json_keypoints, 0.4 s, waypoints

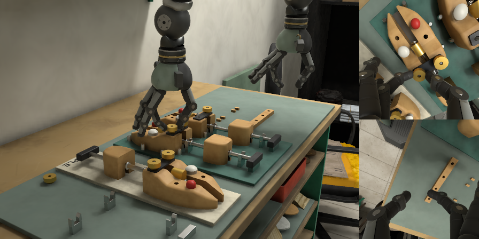R 379 -282 1037, -1 0 -100, 85 52 0, 31, tips 0 -25 145, 23 102 130, 0 23 146, -23 103 129. L 540 60 989, 1 0 -100, -62 -79 0, 20, tips 0 20 145, 23 -79 145, 0 -18 146, -23 -78 145. Base. Camera 52 790 1320, 51 -79 -34, -84 -54 1
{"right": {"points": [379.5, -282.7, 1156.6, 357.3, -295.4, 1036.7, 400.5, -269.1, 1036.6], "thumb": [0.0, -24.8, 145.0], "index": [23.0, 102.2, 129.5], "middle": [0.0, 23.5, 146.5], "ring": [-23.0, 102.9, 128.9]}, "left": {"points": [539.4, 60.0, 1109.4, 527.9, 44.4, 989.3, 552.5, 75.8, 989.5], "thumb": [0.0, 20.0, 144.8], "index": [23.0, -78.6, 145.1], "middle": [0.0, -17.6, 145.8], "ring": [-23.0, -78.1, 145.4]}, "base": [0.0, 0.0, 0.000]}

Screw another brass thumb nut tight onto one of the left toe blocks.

{"right": {"points": [379.2, -283.3, 1157.1, 357.3, -295.9, 1037.2, 400.0, -269.9, 1037.0], "thumb": [0.0, -25.2, 145.1], "index": [23.0, 101.6, 129.6], "middle": [0.0, 23.6, 146.4], "ring": [-23.0, 102.8, 129.0]}, "left": {"points": [539.6, 60.1, 1109.4, 529.0, 53.5, 989.3, 551.5, 66.7, 989.4], "thumb": [0.0, 9.3, 141.4], "index": [23.0, -78.1, 145.3], "middle": [0.0, -3.0, 140.4], "ring": [-23.0, -78.0, 145.4]}, "base": [-0.1, -0.3, 0.000]}
